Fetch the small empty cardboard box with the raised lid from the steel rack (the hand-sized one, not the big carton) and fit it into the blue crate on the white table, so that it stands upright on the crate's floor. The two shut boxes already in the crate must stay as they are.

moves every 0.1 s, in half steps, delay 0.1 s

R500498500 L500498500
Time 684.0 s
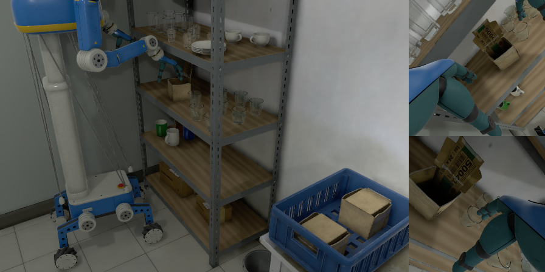C527 R456649700500600500592500539096t515488623i521606624m504606625e382602624 L394628744500600500408500461096t515512623i521394624m504394625e288584728

B497497505
B491490518
B483481535
B476472550
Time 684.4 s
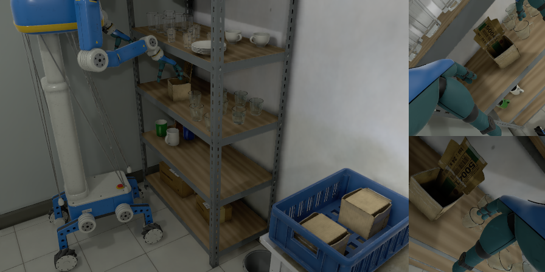C527 R454649702500600499590501543096t515488623i521606624m504606625e383602623 L391628744500600499410499457096t515512623i521394624m504394625e287584725

B471465560
B468462566
B468463565
B472468558
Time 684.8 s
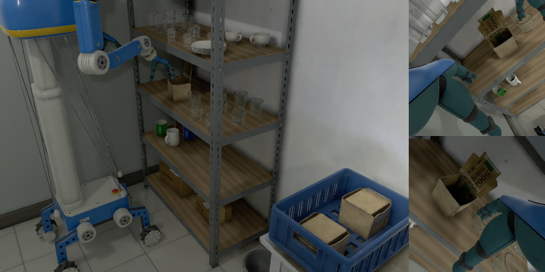C527 R443649701500600500581500558096t515488623i521606624m504606625e388602612 L373627730500600500419500442096t515512623i521394624m504394625e276584696

L503500505 B478474547
B485483531
B493493514
R496500512
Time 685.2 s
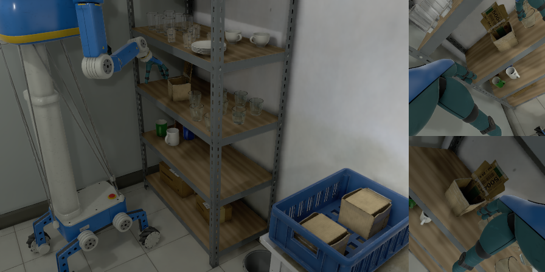C527 R438649698500600500573500568096t515488623i521606624m504606625e393602604 L364627719500600501427500432096t515512623i521394624m504394625e270584671

hold
hold
hold
hold
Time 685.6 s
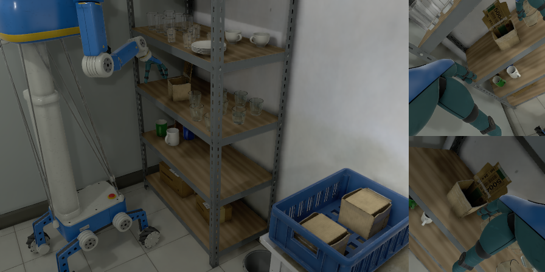C527 R437649701500600499573500568096t515488623i521606624m504606625e393602605 L363628722500600500427500432096t515512623i521394624m504394625e270584671

hold
hold
hold
hold
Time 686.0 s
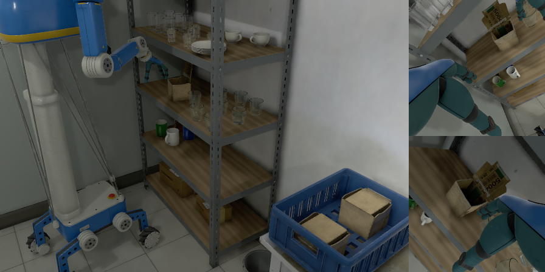C527 R437649700500600500573500568096t515488623i521606624m504606625e394602604 L364628721500600500427500432096t515512623i521394624m504394625e270584670

hold
hold
R497504499e500506500 L497504499e500506500
R499518498e500520500 L499518498e500520500
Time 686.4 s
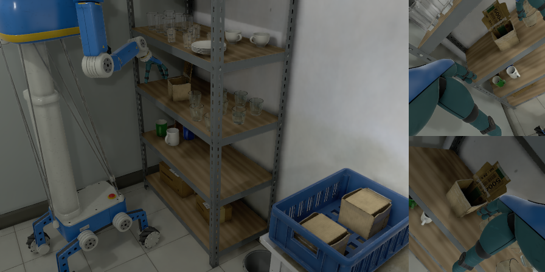C527 R437649700500600500573500568096t515488623i521606624m504606625e394602604 L364628721500600500427500432096t515512623i521394624m504394625e270584670

R499534498e500536500 L499534498e500536500
R502546499e500544500 L500546500e500544500
R500556500e498546501 L500556500e500546500
R500550500e500544500 L500550500e500544500
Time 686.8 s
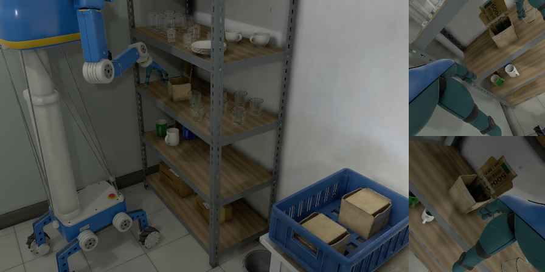C527 R437657700500600500573500568096t515488623i521606624m504606625e393608604 L364636721500600500427500432096t515512623i521394624m504394625e270590670

R498544501e500544500 L500544500e500544500
R500538500e500544500 L499538498e500544500
R499542498e500544500 L499542498e500544500
R499540498e500544500 L499540498e500544500
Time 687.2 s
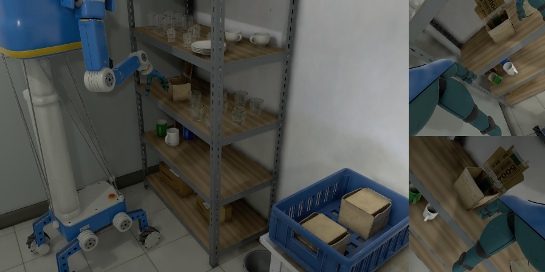C527 R437667700500600500573500568096t515488623i521606624m504606625e393617604 L364645721500600500427500432096t515512623i521394624m504394625e270599670

R499542498e500544500 L500542500e500544500
R500540500e500544500 L500540500e500544500
R500538500e500544500 L500540500e500544500
R500530500e500544500 L499530498e500544500
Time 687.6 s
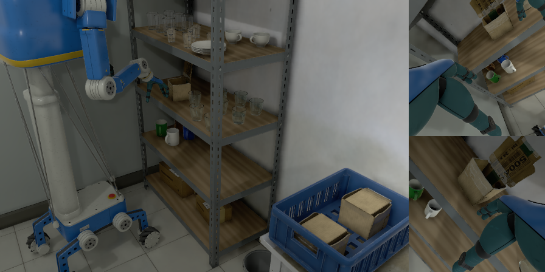C527 R437676700500600500573500568096t515488623i521606624m504606625e393626604 L364654721500600500427500432096t515512623i521394624m504394625e270608670

R500516500e500532500 L499516498e500532500
Re502514499
hold
hold
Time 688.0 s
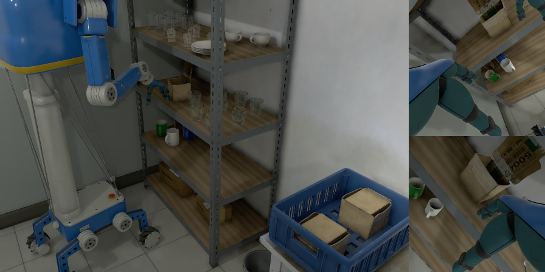C527 R437679700500600500573500568096t515488623i521606624m504606625e394633604 L364657721500600500427500432096t515512623i521394624m504394625e270614670

hold
Rt500501500i500499500m500499500
R500498500503504501500t500512501i500488501m500488500e501500497
R501496502504510500500t500511501i500486501e502500496
R500494504509518499500t500514501i500487501m500488500e502498496
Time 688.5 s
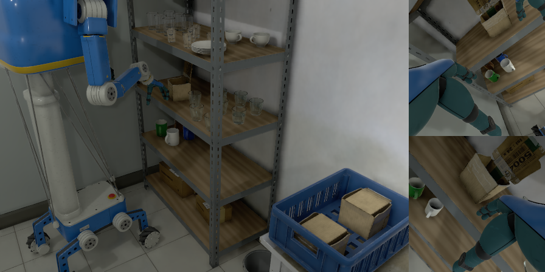C527 R437679700500600500574500567096t515491624i521602625m504603625e394632604 L364657721500600500427500432096t515512623i521394624m504394625e270614670

R502490506513524499500t500513500i500488500m500488500e501498497
R504490507516528499500t500512500i500489500m500488500e496500498
R504490507518532498500t500512500i500490500m500488500e494502502
R504488510518534498500t500511500i500489500m500488500e493502504
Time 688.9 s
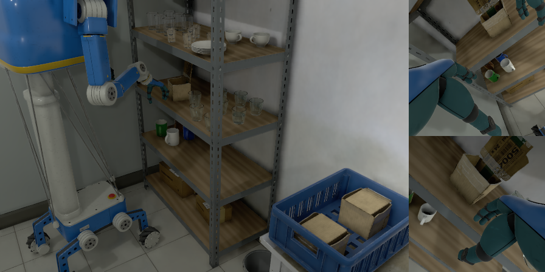C527 R438678702501600508583494555062t515508624i521584626m504586625e394632603 L364658721500600500427500432096t515512623i521394624m504394625e270614670

R504488510518534498500t500510500i500488500m500488500e493502507
R504488510518534498500t500509500i500494500m500493500e494502509
R504490510519534497500t500502500i500495500m500495500e495502510
R504488510519534497500t500503500m500497500e496502512
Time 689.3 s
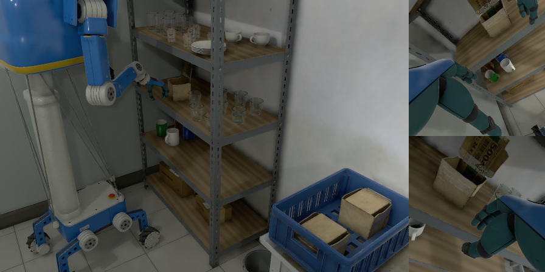C527 R439676704506598520594488533037t515520625i521571626m504573625e392633605 L364657721500600500427500432096t515512623i521394624m504394625e270614670

R502488511519534500500i500496499m500499499e498502515
R502490511519534500500t501509498i500493498m500497499e502502518
R504490510518534498500t500503500i500499500m500499500e505502518
R504490510518534498500t499500500i500503500e506502520
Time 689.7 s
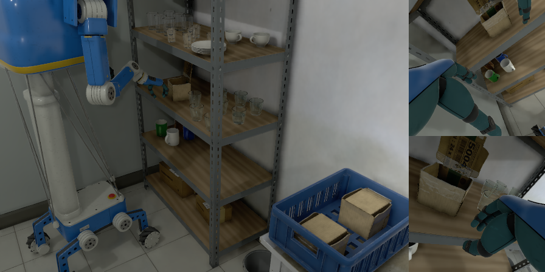C527 R440674707513594531598484508029t515524624i521567625m504570625e392633607 L364657721500600500427500432096t515512623i521394624m504394625e270614670

R504488510518534498500t499497501i500504501e508502523
R502488511518534498500e509502525
R502490511518534498500t500499500e508502528
R502490511519534497500e509502530
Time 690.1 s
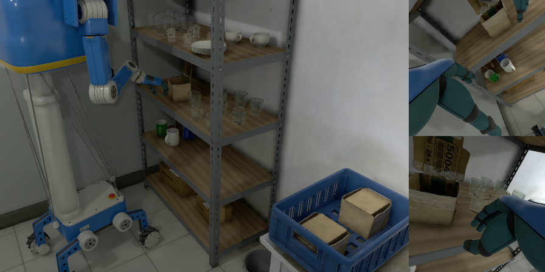C527 R441672709522590538597484482030t515524625i521569625m504569625e394633612 L364657721500600500427500432096t515512623i521394624m504394625e270614670

R504490510519534500500e512502530
R502488511519534500500e512500535
R502490511518534498500e514498536
R503490512518534498500e510498539
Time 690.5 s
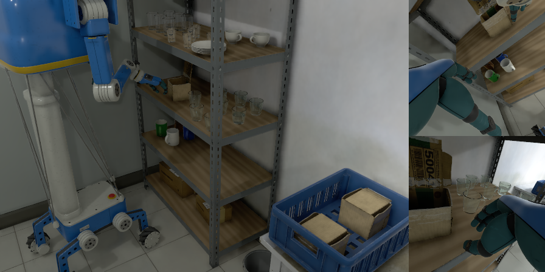C527 R442670711533584543590487457030t515524624i521569626m504569625e396634618 L364658721500600500427500432096t515512623i521394624m504394625e270614670

R503490512518534498500e500498540
R503490512519534500500
R502490511518534498500
R502488511518534498500e492496543
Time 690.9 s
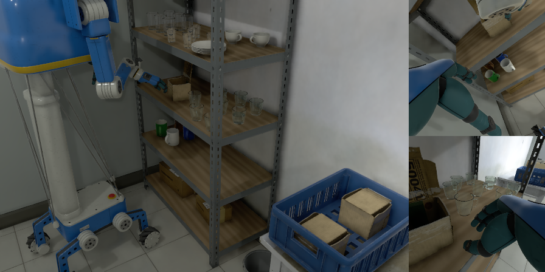C527 R443668714545578545577493436030t515524624i521569626m504569625e396633626 L364658721500600500427500432096t515512623i521394624m504394625e270614670

R502488511518534498500e509494544
R503488512519534500500e518492543 L500498500
R503490512519534500500e516490544
R503490512518532498500e517488541
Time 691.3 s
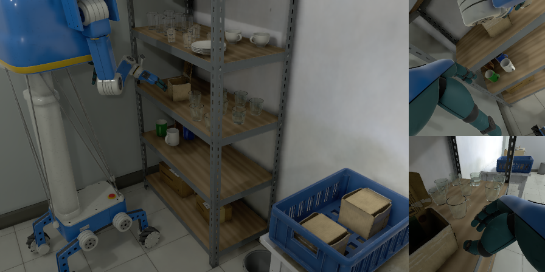C527 R444666717556571542559501419030t515524624i521569626m504569625e396632635 L364658721500600500427500432096t515512623i521394624m504394625e270614670

R504492510515528498500e518488536
R502492506512520500500e517490527
R500494504507514500500e512494519
hold
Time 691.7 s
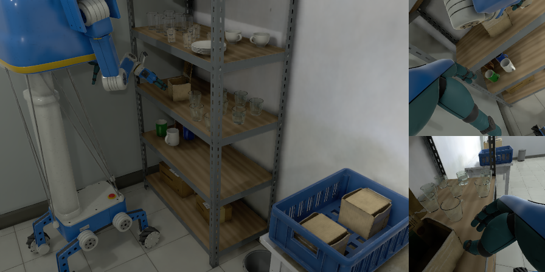C527 R445664719564566538542510410030t515524624i521569626m504569625e399630642 L364658721500600500427500432096t515512623i521394624m504394625e270614670

hold
hold
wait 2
R502496496
R501496494
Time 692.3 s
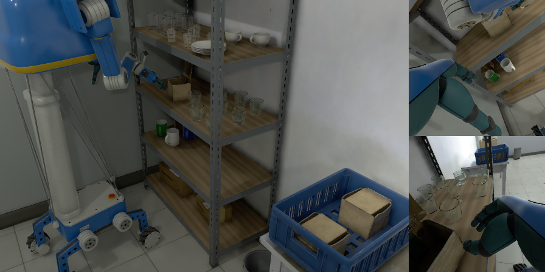C527 R445664719566566537540511409030t515524624i521569626m504569625e400629644 L364658721500600500427500432096t515512623i521394624m504394625e270614670

hold
hold
hold
R515496505e520496506
R531496511e541490512
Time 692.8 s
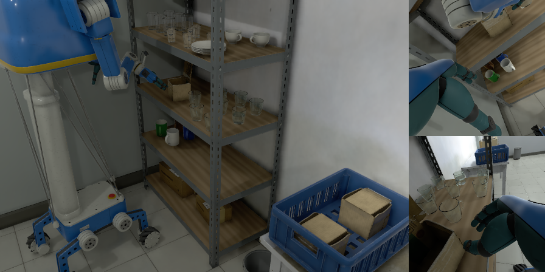C527 R446664719566566537540511409030t515524624i521569626m504569625e400630643 L364658721500600500427500432096t515512623i521394624m504394625e270614670

R554494518e548486519
R566496522e541484524
R570502524501500502500e533482526
R563510522e528482525
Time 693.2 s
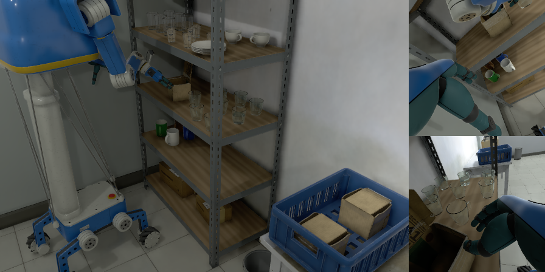C527 R455663722566566537540511409030t515524624i521569626m504569625e408627647 L364658721500600500427500432096t515512623i521394624m504394625e270614670

R548518517500500504500e523486521
R538522511499500506500e516488518
R531524509499498506500e513488518
R529524508499498506500e511488517
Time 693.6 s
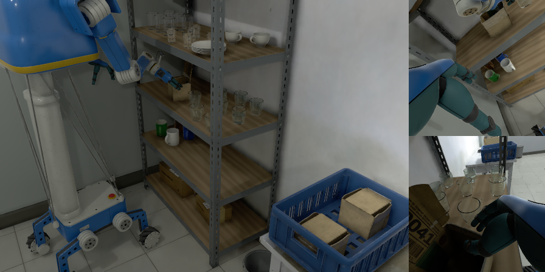C527 R466667726564568536539512409030t515524624i521569626m504569625e413624652 L364658721500600500427500432096t515512623i521394624m504394625e270614670

R526524507499500506500e513488518
R522520505499500506500e518488517
R514512503e515490509
hold
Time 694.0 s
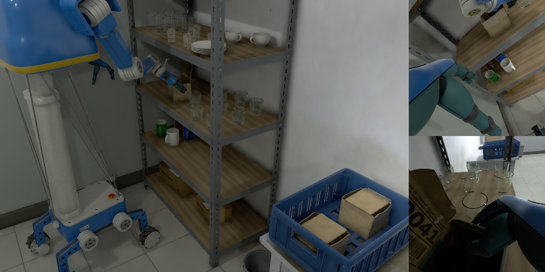C527 R471673728561571536539512409030t515524624i521569626m504569625e416621655 L364658721500600500427500432096t515512623i521394624m504394625e270614670

hold
Rt500505500i500495500m500495500
hold
Rt500505500i500494500m500495500
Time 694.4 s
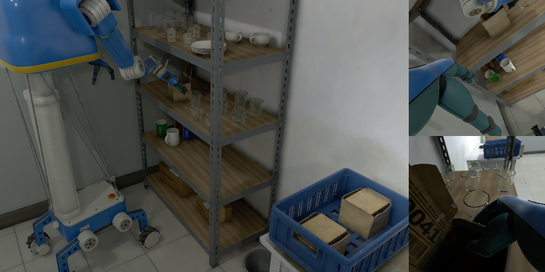C527 R472673728561571536539513409028t515525624i521568626m504568625e417621656 L364658721500600500427500432096t515512623i521394624m504394625e270614670

Rt500504500i500494500m500495500
Rt500504500i500494500m500495500
Rt500504500i500494500m500495500
Rt500504500i500494500m500495500
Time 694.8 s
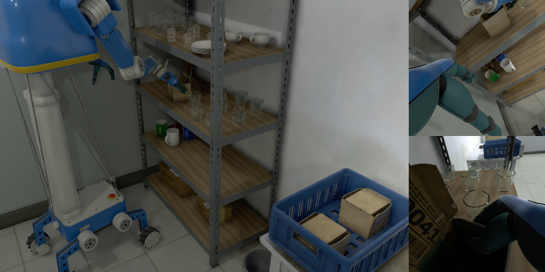C527 R472673728561571536539513409015t515531624i521561626m504561625e417621656 L364658721500600500427500432096t515512623i521394624m504394625e270614670

Rt500504500i500494500m500495500
Rt500504500i500493500m500495500
Rt500505500m500495500
Rt500505500m500495500
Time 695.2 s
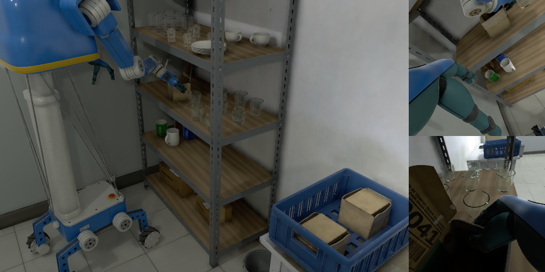C527 R472673728561571536539513409004t515536624i521554626m504555625e417621656 L364658721500600500427500432096t515512623i521394624m504394625e270614670

Rt500503499i500496498m500499499
Rt500507497i499492497m500499498
Rt501512495i499490496m500498498
Rt502514495i499493497
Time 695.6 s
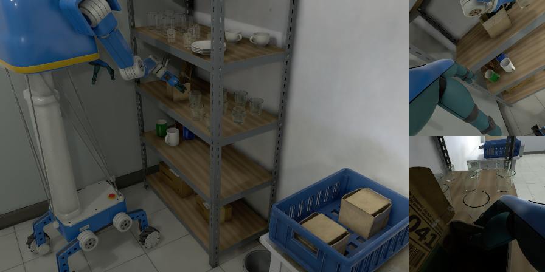C527 R472673728561571536539513409000t515536625i521550625m504552625e417621656 L364658721500600500427500432096t515512623i521394624m504394625e270614670

Ri499495498
hold
hold
R501484497
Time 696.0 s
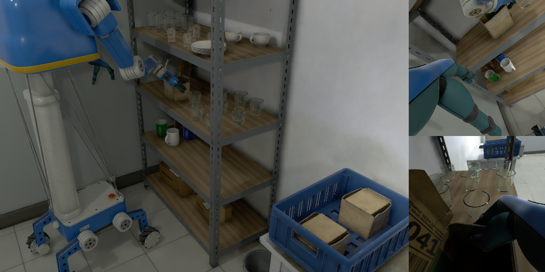C527 R472673728561571536539513409000t514536624i520549625m504552624e417621656 L364658721500600500427500432096t515512623i521394624m504394625e270614670

R498470497
R489456490500498500500
R474454481500494500500
R448466467499488498500
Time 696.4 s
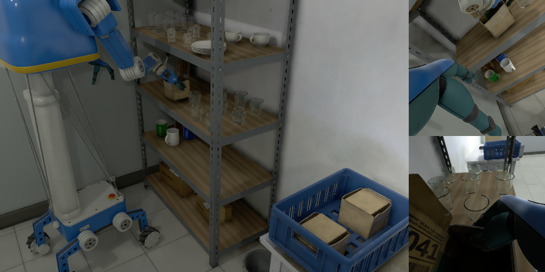C527 R471669727560571536540513409000t514536624i520548625m504553625e417622654 L364658721500600500427500432096t515512623i521394624m504394625e270614670

R427486452499484498500
R414496443499482498500e474534417
R410498441500482500500e475528416
R410498443499480498500e475522419
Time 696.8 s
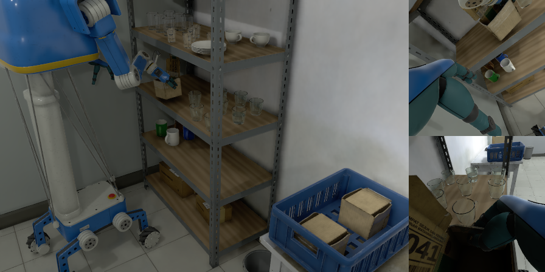C527 R458665719557571542549512413000t514536624i520548625m504553625e413628640 L364658721500600500427500432096t515512623i521394624m504394625e270614670

R412500442499480498500e457520421
R413498444499480498500t504514495i500496498m500496498e445518421
R413498444498482501500e447512424
R420498449500482500500e445508431
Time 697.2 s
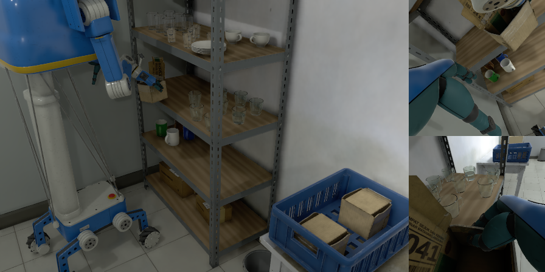C527 R440665708551571549560511421000t514536624i520548625m504553625e405632624 L364658721500600500427500432096t515512623i521394624m504394625e270614670

R432498456500486500500e450502439
R448498467499488498500
R464498477499492498500
R481500488
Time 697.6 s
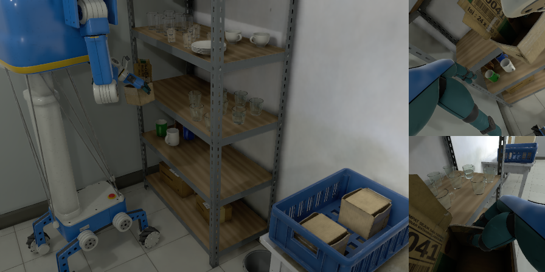C527 R426664700546571554569510428000t514536624i521548625m504553625e396633611 L364657721500600500427500432096t515512623i521394624m504394625e270614670

hold
hold
hold
hold
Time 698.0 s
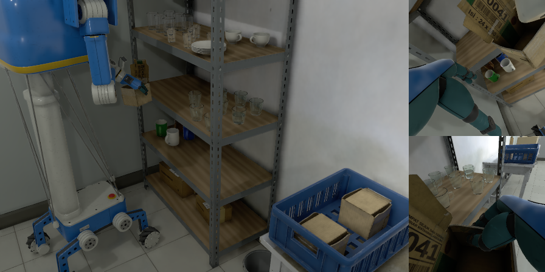C527 R423665698545571554570510429000t514536624i521548625m504553625e395633610 L364658721500600500427500432096t515512623i521394624m504394625e270614670

hold
B499497500
B498491499
B497485498
R505498492501500502500 B497480497
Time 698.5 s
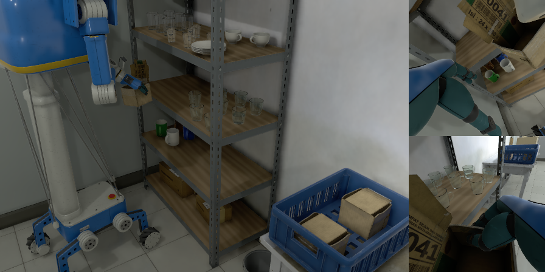C527 R423665698545571554570509429000t514536624i521548625m504553625e395633608 L364658720500600500427500432096t515512623i521394624m504394625e271614669

B495474496
B494468495
B493463495
R501498494 B492459494
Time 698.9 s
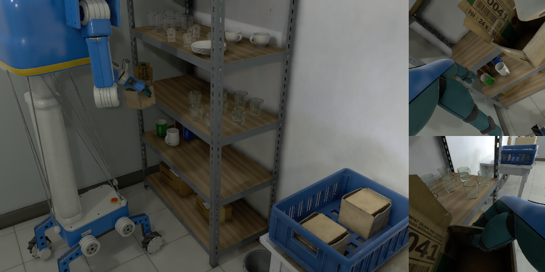C527 R430665687546571553569510428000t514536624i521548625m504553625e401633598 L371658710500600500426500433096t515512623i521394624m504394625e277614660

B490453493
Ri500497499m501496498 B490449493
B489446493
B488441492
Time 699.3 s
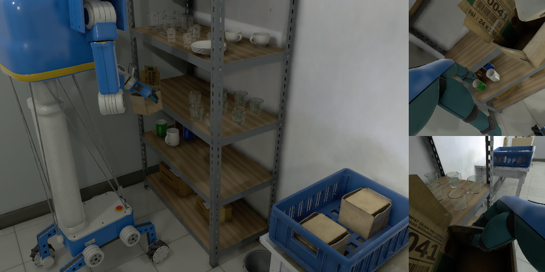C527 R442665668547571553567510427000t514536624i521548625m504553625e411633579 L383658692500600500424500434096t515512623i521394624m504394625e288614644

B488438491
B487435490
B487433490
B486430490
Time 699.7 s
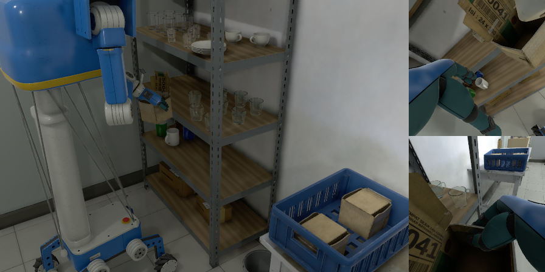C527 R456665642548571551565510425000t515537624i521549625m505553625e423633554 L398658668500600500423500437096t515512623i521394624m504394625e302614622

B486429490
B485429490
Rt504514495m500495497 B486428490
B485427490
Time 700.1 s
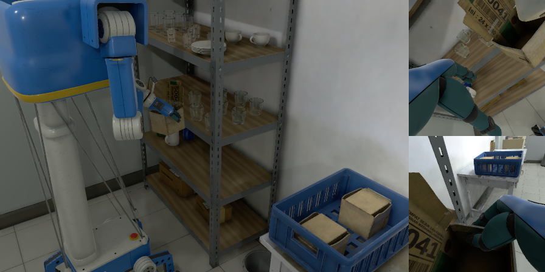C527 R472665611549571550563510423000t515537624i521549625m505553625e436633525 L415658639500600500421500439096t515512623i521394624m504394625e317614597

B486428490
B486430490
B486431490
B486434491
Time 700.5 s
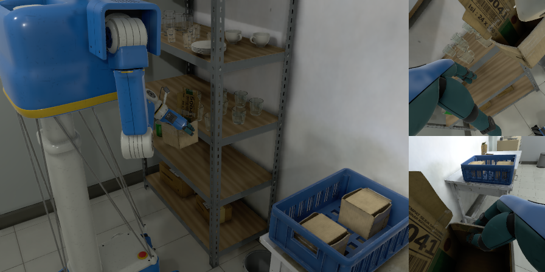C527 R488665579551571548561510421000t515537624i521549625m504552624e449633495 L431658609500600500419500441096t515512623i521394624m504394625e332614570

B487436491
B488438491
B488441491
B489445492
